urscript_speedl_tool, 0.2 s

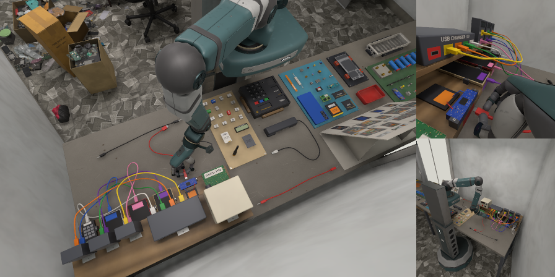R -68 859 189, 18 86 -47, -92 -2 -39, 2, tips 18 34 107, 19 56 108, 7 45 63. Base. Camera 1690, 3 93 38, 100 -3 0

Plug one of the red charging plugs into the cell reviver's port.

speedl(in_tool([0.013, 0.004, 0.001, 0.07, -0.01, -0.03]), a=5)
rq_move(255)
set_thumb([0.000, 0.000, 0.000])
set_index([0.000, 0.000, 0.000])
set_middle([0.000, 0.000, 0.000])
set_base([0.000, 0.000, 0.00])
